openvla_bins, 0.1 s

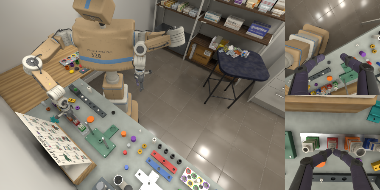R -524 176 1083, -4 60 80, -77 -53 36, 1, tips 0 -9 145, 0 8 146. L -23 -57 1019, -4 61 79, 38 75 -55, 37, tips 0 27 146, 0 -27 147. Base. Camera 1081, 4 -60 -80

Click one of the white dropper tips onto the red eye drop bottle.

128 128 128 128 128 128 0 128 128 128 128 128 128 128 128 128 128 128 128 76 128 128 128 128 128 128 128 128 128
